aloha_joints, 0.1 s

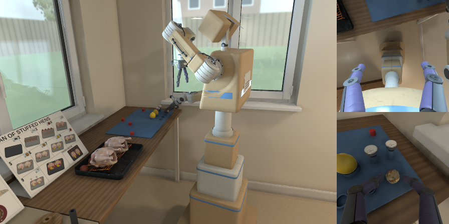R joints 22 13 -13 63 7 -36 114, 593 -385 33, 74 -21 -64, -27 -96 0, 43, tips 0 -30 146, 0 30 147. L joints 131 -12 -94 89 -77 39 -76, 283 -21 373, 0 0 -100, 0 -100 0, 126, tips 0 75 146, 0 -74 147. Torso joints 587. Base. Camera -309 1304 659, 44 -84 -32, -89 -46 -3
[2.282, -0.212, -1.632, 1.553, -1.346, 0.688, -1.319, 1.00, 0.000, 0.075, 0.146, 0.000, -0.074, 0.147, 0.386, 0.234, -0.228, 1.094, 0.127, -0.630, 1.986, 0.34, 0.000, -0.030, 0.146, 0.000, 0.030, 0.147, 0.587, 0.000, 0.000, 0.000]

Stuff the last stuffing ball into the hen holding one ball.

[2.282, -0.212, -1.632, 1.553, -1.346, 0.688, -1.319, 1.00, 0.000, 0.075, 0.146, 0.000, -0.074, 0.147, 0.386, 0.234, -0.228, 1.094, 0.127, -0.632, 1.986, 0.18, 0.000, -0.018, 0.146, 0.000, 0.017, 0.147, 0.587, 0.000, 0.000, 0.000]
